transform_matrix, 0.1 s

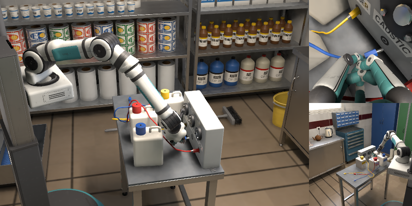R 567 -381 68, 45 43 -78, -22 -80 -56, 0, tips 0 -3 145, -15 3 116, 3 11 146, -6 6 145, 21 8 90. Base. Camera -238 -1560 1071, 43 75 -49, 87 -50 -1
matrix: 0.867 -0.216 0.448 0.567 -0.421 -0.799 0.429 -0.381 0.265 -0.561 -0.784 0.068; gripper: 0.000; thumb: 0.000 -0.003 0.145; index: -0.015 0.003 0.116; middle: 0.003 0.011 0.146; ring: -0.006 0.006 0.145; little: 0.021 0.008 0.090
base: 0.000 0.000 0.000

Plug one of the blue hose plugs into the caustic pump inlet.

matrix: 0.870 -0.222 0.440 0.568 -0.413 -0.815 0.406 -0.380 0.269 -0.535 -0.801 0.066; gripper: 0.002; thumb: 0.000 0.012 0.132; index: -0.018 0.006 0.112; middle: -0.005 -0.007 0.134; ring: 0.003 -0.004 0.137; little: 0.020 0.007 0.093
